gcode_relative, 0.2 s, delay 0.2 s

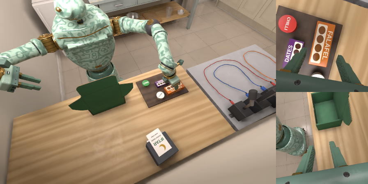R 527 -275 277, -1 58 -82, 100 2 1, 35. L 678 400 98, -2 36 -93, 100 6 0, 68. Base. Camera 1039 37 752, -50 18 -84, 38 92 -3

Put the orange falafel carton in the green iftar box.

T2 G91 G1 X0.2 Y8.9 Z-22.9
